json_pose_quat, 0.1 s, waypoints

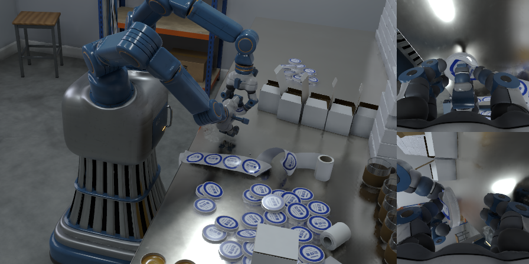R 477 -97 75, 30 86 -41, -16 -38 -91, 62, tips 0 -43 113, 15 41 114, -15 41 114. L 484 -80 119, 0 0 -100, 94 -34 0, 41, tips 0 29 116, 17 -34 117, -15 -36 118. Camera 639 -1519 803, -17 85 -49, 97 23 6
{"right": {"position": [0.477, -0.097, 0.075], "rotation": [0.535, -0.827, 0.150, -0.086], "gripper": 0.062, "thumb": [0.000, -0.043, 0.113], "index": [0.015, 0.041, 0.114], "middle": [-0.015, 0.041, 0.114]}, "left": {"position": [0.484, -0.080, 0.119], "rotation": [0.000, -0.820, -0.573, 0.000], "gripper": 0.041, "thumb": [0.000, 0.029, 0.116], "index": [0.017, -0.034, 0.117], "middle": [-0.015, -0.036, 0.118]}}

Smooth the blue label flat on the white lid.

{"right": {"position": [0.480, -0.092, 0.075], "thumb": [0.000, -0.043, 0.112], "index": [0.015, 0.042, 0.114], "middle": [-0.015, 0.042, 0.115]}, "left": {"position": [0.484, -0.081, 0.119], "gripper": 0.027, "thumb": [0.000, 0.014, 0.108], "index": [0.015, -0.021, 0.113], "middle": [-0.015, -0.022, 0.114]}}
